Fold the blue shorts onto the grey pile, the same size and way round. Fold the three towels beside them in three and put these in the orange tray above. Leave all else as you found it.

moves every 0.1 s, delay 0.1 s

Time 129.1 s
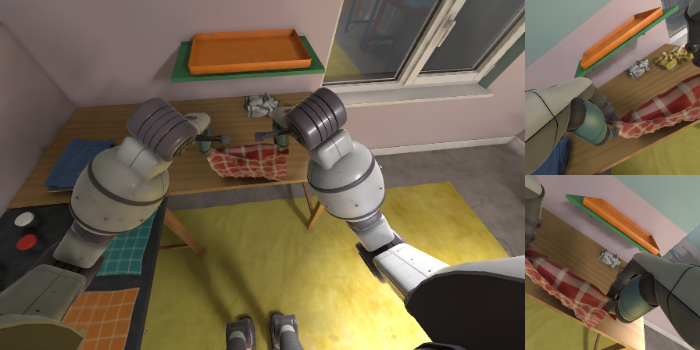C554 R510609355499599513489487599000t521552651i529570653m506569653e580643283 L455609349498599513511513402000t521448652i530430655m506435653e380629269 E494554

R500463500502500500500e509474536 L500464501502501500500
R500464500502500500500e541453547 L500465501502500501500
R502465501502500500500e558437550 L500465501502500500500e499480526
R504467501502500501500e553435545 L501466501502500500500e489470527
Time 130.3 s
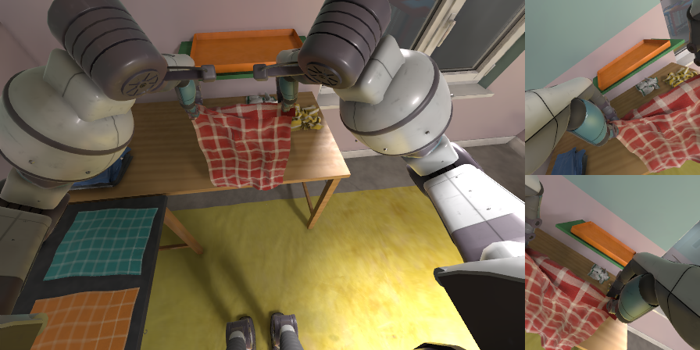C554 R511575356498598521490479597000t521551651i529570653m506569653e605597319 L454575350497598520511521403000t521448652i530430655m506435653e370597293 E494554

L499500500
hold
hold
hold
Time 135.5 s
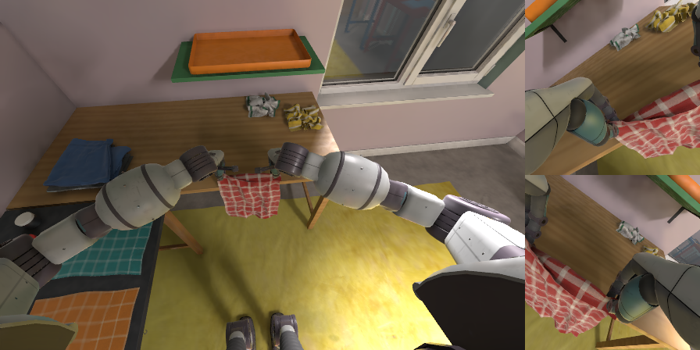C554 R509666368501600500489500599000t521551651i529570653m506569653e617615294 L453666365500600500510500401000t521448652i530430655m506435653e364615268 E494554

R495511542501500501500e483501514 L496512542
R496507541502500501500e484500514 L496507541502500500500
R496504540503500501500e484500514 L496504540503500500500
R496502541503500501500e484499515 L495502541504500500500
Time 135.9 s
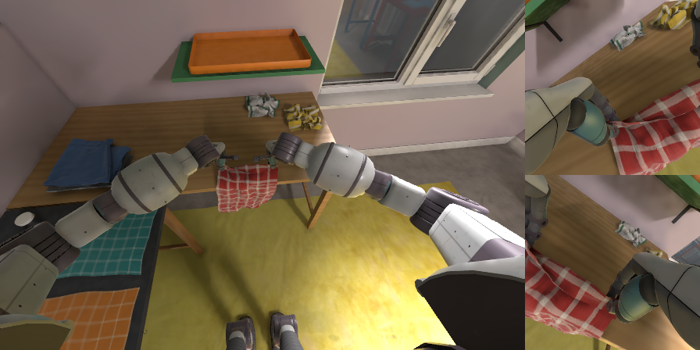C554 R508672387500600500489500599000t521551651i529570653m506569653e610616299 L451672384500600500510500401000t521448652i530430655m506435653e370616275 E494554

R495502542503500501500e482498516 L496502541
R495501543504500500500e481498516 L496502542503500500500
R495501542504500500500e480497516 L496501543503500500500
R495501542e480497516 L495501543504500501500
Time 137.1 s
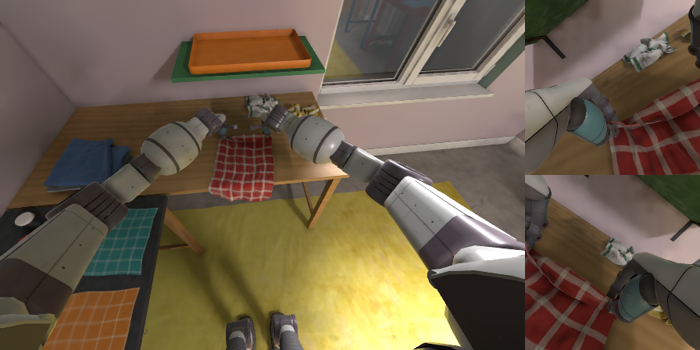C554 R502674435498599513489487599000t521551651i529570653m506569653e585612318 L446674432499599513510513401000t521448652i530430655m506435653e392612299 E494554

R495499542508500500500 L496500541508500501500
R495499542507500501500 L497500540507500501500
R495499541507500501500 L496500540507500501500
R496499537507500501500 L497499537507500501500
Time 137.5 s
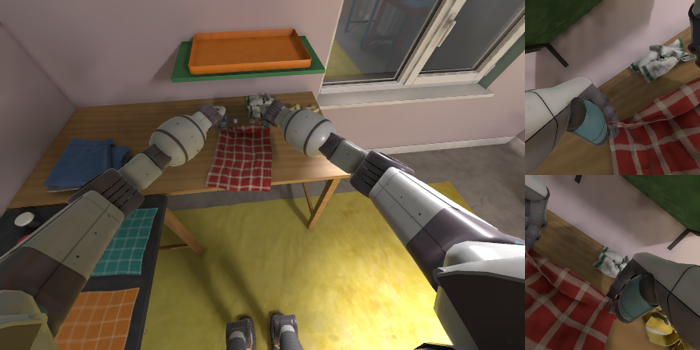C554 R500674454497597522489478597000t521551651i529570653m506569653e574609324 L444674451498597523510523403000t521448652i530430655m506435653e401609307 E494554

R496498532507500500500 L497500532506500500500
R497499525506500500500 L498500525505500500500
R497499519 L498499519504499501500
R499500511 L499499510503499501500
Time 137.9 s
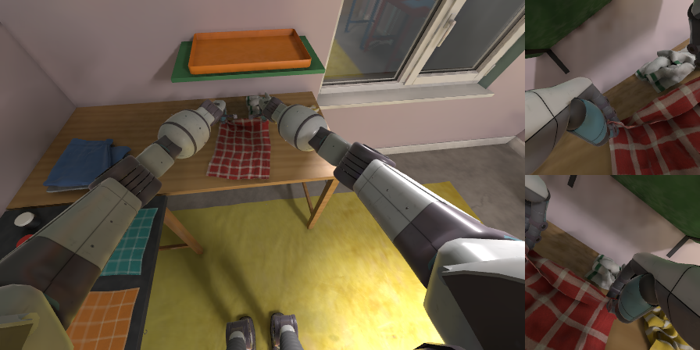C554 R499674466497595530489470595000t521552651i529570653m506569653e563606328 L443674463498596529509529405000t521448652i530430655m506435653e412605314 E494554

R499499504
hold
R500499499501500500500
hold
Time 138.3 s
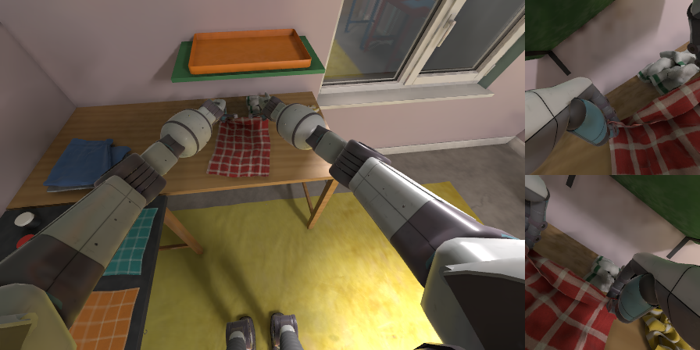C554 R499674468497595530489470595000t521551651i529570653m506569653e560605330 L443673465497595531510531406000t521448652i530430655m506435653e415604316 E494554

hold
hold
R500497497500501500500 L499496499500501500500
R501493493 L499492498
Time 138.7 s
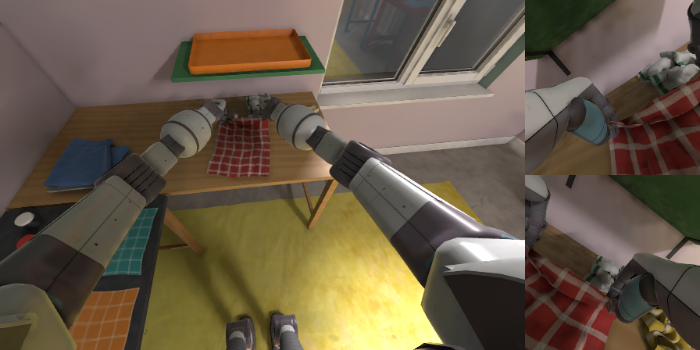C554 R499674468497595531489469595000t521551651i529570653m506569653e560605329 L443673465497595531510531406000t521448652i530430655m506435653e415604316 E494554

R501489488500502501500e518503495 L499487495500501500500
R501487484 L500485493500502500500
R501487481500502500500 L498484490500502500500e476498493
R500488479500502500500 L498485488500503500500e475498492
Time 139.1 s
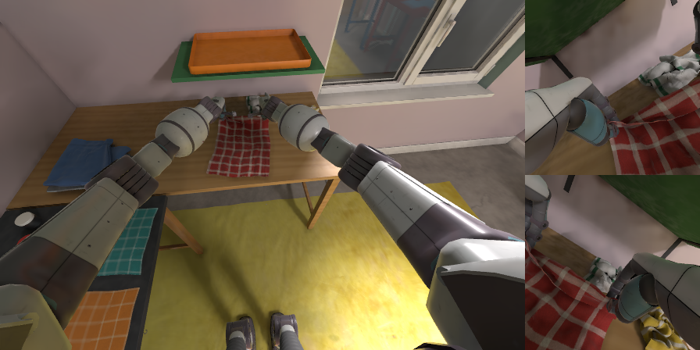C554 R499669463497595531492469595000t521551651i529570653m506569653e566607328 L443668463497595531508531405000t521448652i530430655m506435653e410604314 E494554

R500491479500503500500 L497488486
R500494479500503500500 L498492485499503499500
R501499478 L499498482
R500503478499502500500 L498502479499502500500
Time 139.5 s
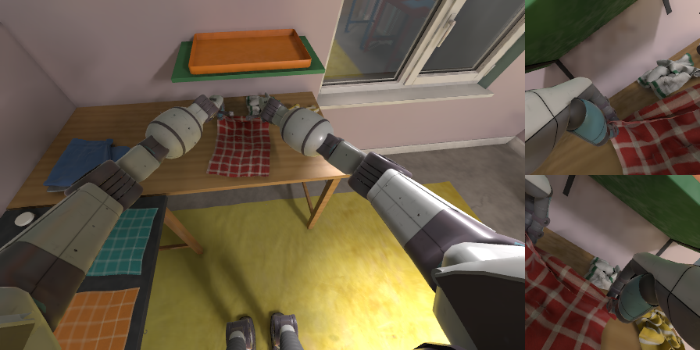C554 R499666455498595532495468595000t521551651i529570653m506569653e573610324 L442664457499595531505531405000t521448652i530430655m506435653e401604310 E494554

R500505479499502500500 L499504476500502500500
R499505479500502500500e510508491 L498505475500502500500
R499507478500502500500 L498508473500502500500
R498508479500502500500 L499509474500502500500
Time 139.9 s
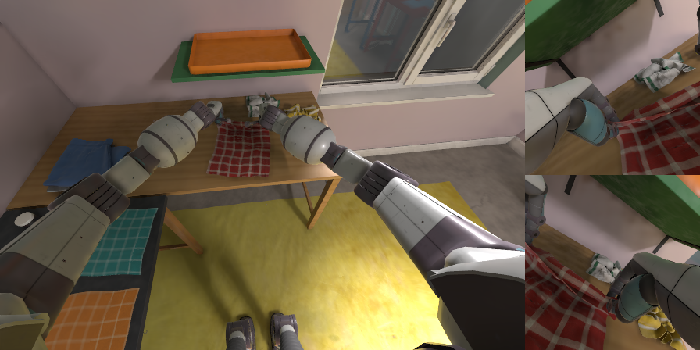C554 R499667446499595532498468595000t521551651i529570653m506569653e578614319 L442666448499595531502531405000t521448652i530430655m506435653e393608303 E494554

R499510480499502500500 L499509475500502500500
R499510481499502500500 L499510477499502499500e484504485
R499511481 L498511480498502500500
R499512481498502500500 L499514481498502500500
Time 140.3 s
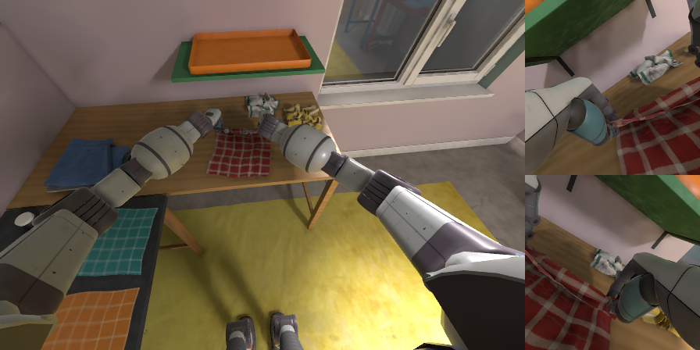C554 R498671438499595531501469595000t521551651i529570653m506569653e581618315 L441669438500595531500531405000t521448652i530430655m506435653e387612296 E494554

R499515482 L500517481497502500500
R499516483497501500500 L500518483
R499515485497501500500e503505495 L498517486498501500500
R499513487e502504496 L499518487498501500500
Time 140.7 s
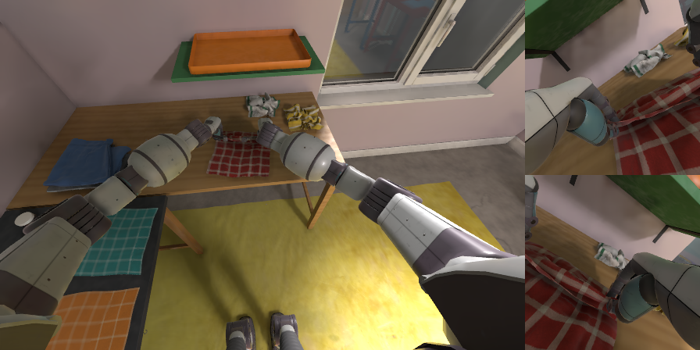C554 R498677431500596528502472596000t521551651i529570653m506569653e582622311 L441676431501596528498528404000t521448652i530430655m506435653e383614291 E494554

R499512489498501500500 L499514491498501500500
R500508493 L500510494
R500504496 L500505496499501500500
hold
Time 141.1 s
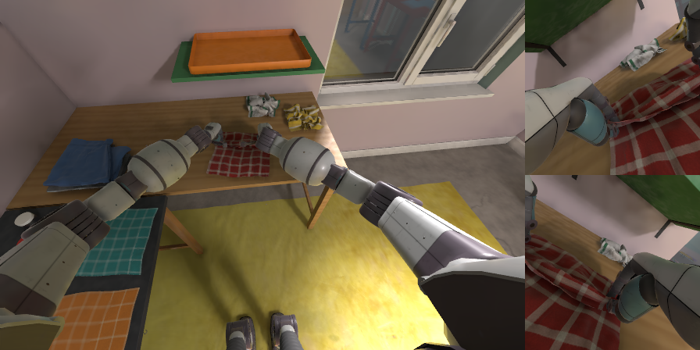C554 R498680427500596526503474596000t521551651i529570653m506569653e582624309 L441680427501596526497526404000t521448652i530430655m506435653e382615289 E494554

hold
hold
hold
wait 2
R500500499499500500500 L500500497499500500500
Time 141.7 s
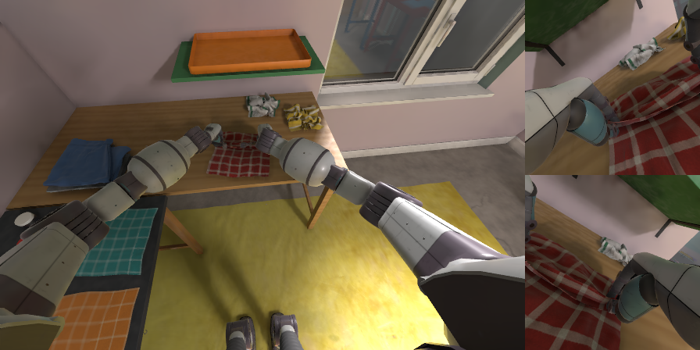C554 R498681426500597526503474596000t521551651i529570653m506569653e582624309 L441681427501597526496526403000t521448652i530430655m506435653e382615289 E494554

R501500497498500499500 L500500494498500500500
R501500495497500499500 L500500492498499500500
R500500495 L499500492498499500500
R500500495497500500500 L499501492497500500500
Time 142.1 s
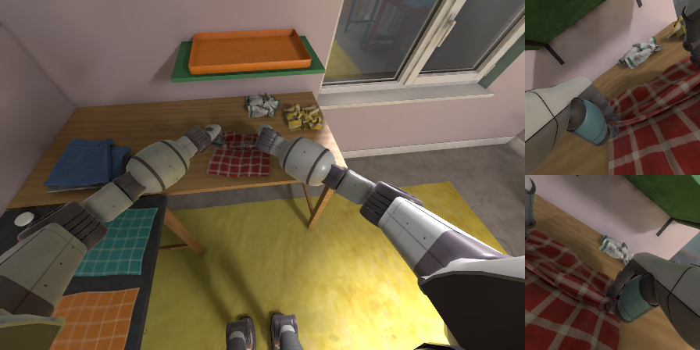C554 R498681425501597523503477597000t521551651i529570653m506569653e583624309 L441681424501597524497524403000t521448652i530430655m506435653e381615288 E494554

R501500496 L499500493497500500500
R501499498498500500500 L500500495
hold
hold
